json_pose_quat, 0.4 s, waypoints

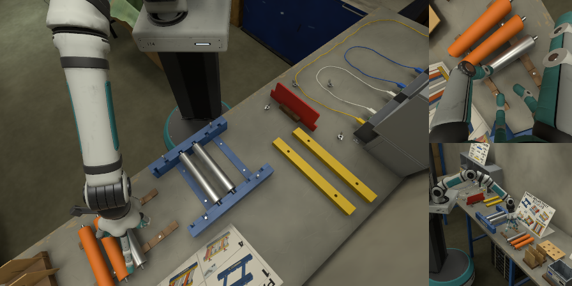R 747 -50 106, 22 -25 -94, -64 69 -34, 53, tips 0 -35 147, 113 -37 129, 20 28 147, -20 28 146, -113 -36 129. Camera 759 256 721, -43 -10 -90, -9 99 -7
{"arm": {"position": [0.747, -0.050, 0.106], "rotation": [0.058, -0.357, 0.919, -0.160], "gripper": 0.053, "thumb": [0.000, -0.035, 0.147], "index": [0.113, -0.037, 0.129], "middle": [0.020, 0.028, 0.147], "ring": [-0.020, 0.028, 0.146], "little": [-0.113, -0.036, 0.129]}}

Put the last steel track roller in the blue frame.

{"arm": {"position": [0.772, -0.073, 0.036], "rotation": [0.063, -0.356, 0.918, -0.163], "index": [0.112, -0.037, 0.129], "middle": [0.020, 0.028, 0.146]}}
